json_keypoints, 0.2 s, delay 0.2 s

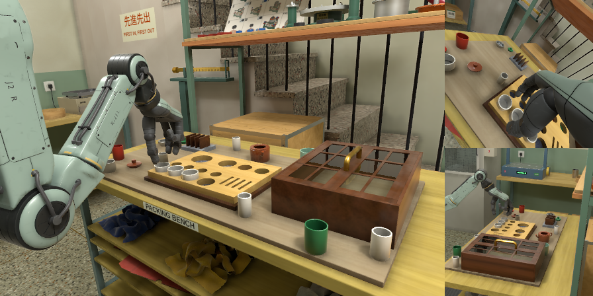R 459 54 102, 0 -1 -100, 99 13 0, 64, tips 19 14 149, 31 97 150, 8 97 150, -13 48 79. Base. Camera -151 -499 351, 82 49 -29, 50 -87 -5
{"arm": {"points": [459.5, 55.4, 222.4, 417.9, 49.1, 102.5, 500.9, 59.9, 102.3], "thumb": [19.0, 14.4, 148.7], "index": [30.9, 97.2, 150.1], "middle": [7.8, 97.3, 150.2], "ring": [-13.3, 48.2, 79.2]}, "base": [0.0, 0.0, 0.000]}

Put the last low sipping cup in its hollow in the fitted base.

{"arm": {"points": [458.7, 149.5, 222.0, 419.2, 134.8, 102.0, 498.2, 163.9, 101.9], "thumb": [19.2, 13.8, 148.7], "index": [30.9, 96.8, 150.1], "middle": [7.8, 96.7, 150.2], "ring": [-13.3, 48.2, 78.7]}}
